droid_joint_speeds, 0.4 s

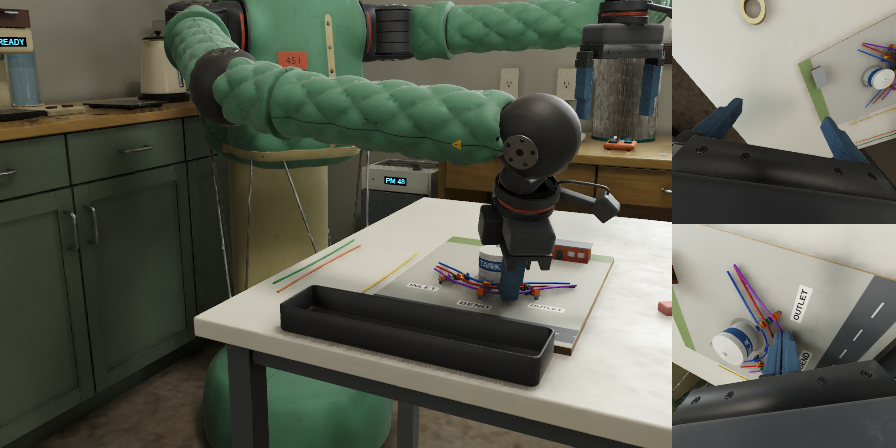R joints 80 9 -81 40 95 -99 -36, 994 -43 766, -33 14 -93, 86 -36 -36, 0. L joints 93 43 -84 92 92 -97 49, 857 232 960, 0 0 -100, 0 -100 0, 110. Torso joints 541. Camera 1622 -516 1048, -90 35 -25, 37 93 -1

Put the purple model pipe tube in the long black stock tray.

[0.01, 0.01, 0.01, 0.01, 0.00, -0.01, 0.01, 1.00, 0.00, 0.00, 0.00, 0.00, 0.00, 0.00, 0.00, 0.00, 0.000]
